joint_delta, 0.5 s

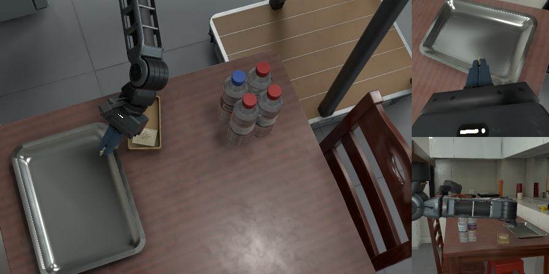R joints 7 86 -97 87 -133 58 64, 937 413 854, 60 35 -72, 51 -86 1, 5. Torso joints 222. Camera 970 926 2198, -19 -32 -93, -94 34 7

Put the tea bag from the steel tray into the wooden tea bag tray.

R593512482723482618620501 T499
